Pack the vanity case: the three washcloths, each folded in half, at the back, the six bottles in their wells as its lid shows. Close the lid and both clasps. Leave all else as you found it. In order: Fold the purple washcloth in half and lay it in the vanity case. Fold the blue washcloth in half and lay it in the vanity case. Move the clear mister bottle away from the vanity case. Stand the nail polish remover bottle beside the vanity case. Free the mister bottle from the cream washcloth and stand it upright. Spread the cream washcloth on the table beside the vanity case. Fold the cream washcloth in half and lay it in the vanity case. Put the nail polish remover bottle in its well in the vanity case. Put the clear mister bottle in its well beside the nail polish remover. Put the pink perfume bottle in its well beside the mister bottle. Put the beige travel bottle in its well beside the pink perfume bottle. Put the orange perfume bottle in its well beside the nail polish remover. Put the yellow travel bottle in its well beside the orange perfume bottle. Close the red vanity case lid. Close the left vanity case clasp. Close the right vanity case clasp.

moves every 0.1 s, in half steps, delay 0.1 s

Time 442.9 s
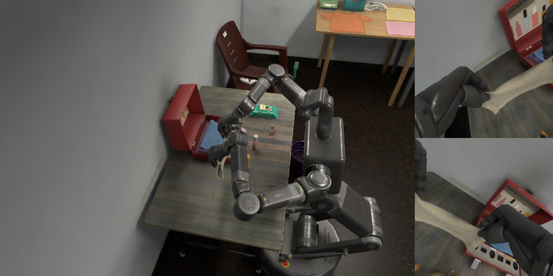C545 R512815574498599489403500523000t516539625i522554627m503552625r487547622l472549609e581767640 L501815531503600509597500477000t515464625i522448626m503450625r487453622l472451610e529786443

hold
hold
hold
R503498501
hold
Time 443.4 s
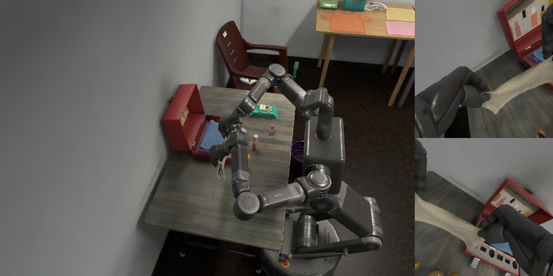C545 R512815575498599489403500523000t516539625i522554627m503552625r487547622l472549609e582767641 L502814531503600509597499477000t515464625i522448626m503450625r487453622l472451610e529786443

hold
hold
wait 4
B500494500
B501484500
B501473500
